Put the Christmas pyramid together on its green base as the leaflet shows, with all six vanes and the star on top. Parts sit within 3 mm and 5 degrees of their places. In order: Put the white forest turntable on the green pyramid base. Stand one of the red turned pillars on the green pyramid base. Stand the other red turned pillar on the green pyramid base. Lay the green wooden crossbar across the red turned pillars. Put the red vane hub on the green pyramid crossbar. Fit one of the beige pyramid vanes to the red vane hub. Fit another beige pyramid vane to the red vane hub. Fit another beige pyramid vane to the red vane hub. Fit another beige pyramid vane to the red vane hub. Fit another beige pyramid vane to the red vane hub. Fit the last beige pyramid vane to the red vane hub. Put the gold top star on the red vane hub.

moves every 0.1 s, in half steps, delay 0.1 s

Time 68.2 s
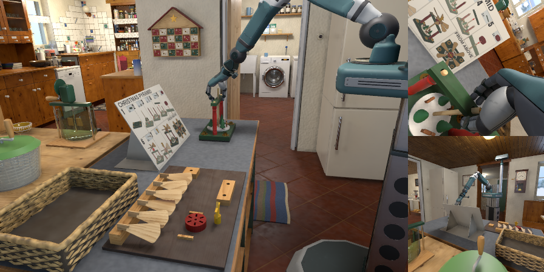C520 R514573590510596524403504523039t515519624i521573625m504572625e587455541

R500500500
hold
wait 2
R499484498
R498464494500500500500
R498446492
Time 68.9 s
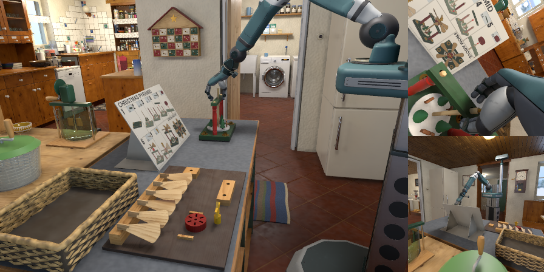C520 R514571589510596524403504523043t515518624i521576626m504575625e587454541

R496436489
R492428481500498500500
R491424471500496500500
R486422456499492498500
R480430443499488498500t500498500i500502500m500503500
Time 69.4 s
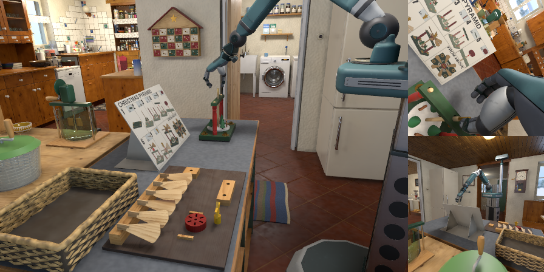C520 R512553584509597524402504521043t515518624i521576626m504575625e593444535

R476470430498488501500
R474514424496490501500t500496500i500505500m500505500
R474554429496492501500
R476576436494496502500t500495500i500505500m500505500
R480584441495496504500t500496500
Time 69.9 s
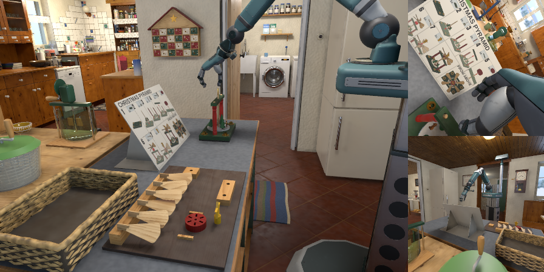C520 R506554567507597523401504512051t515514624i521580626m504580625e592441528

R482584441495496504500t500495500i500504500m500504500
R482584441494496502500t500496500i500504500m500503500
R480582443494496502500t500495500i500504500m500504500
R483572451
R488556462497498503500i500502500
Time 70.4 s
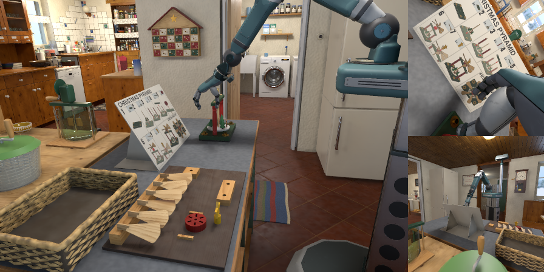C520 R501576553504598519400503509064t515507624i521586626m504586625e581453525

R492534473
R495518485
R498508492
R499502496500500500500
hold
